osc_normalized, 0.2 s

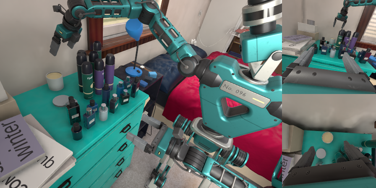R 323 -728 1059, 12 -45 -88, -97 -25 0, 94. L 370 -250 955, 9 -100 0, -100 -9 0, 94. Camera 705 -89 1385, -70 -37 -61, -57 81 17

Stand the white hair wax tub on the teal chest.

[-0.032, 0.050, 0.087, -0.007, -0.003, 0.037, -1.00, 0.000, 0.000, 0.000, 0.000, 0.000, 0.000, -1.00]
